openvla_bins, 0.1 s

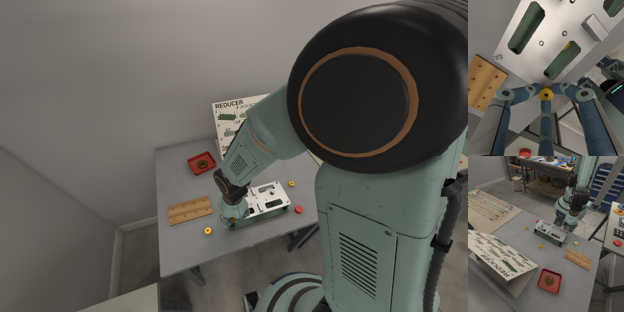R -4 217 636, 0 66 75, 46 67 -59, 19, tips 0 -17 146, 15 9 146, -16 9 146. Base. Camera 715, 0 -65 -76

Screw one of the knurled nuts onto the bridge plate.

128 128 128 128 128 128 8 128 128 128 128 128 128 128 128 128 128 128 128
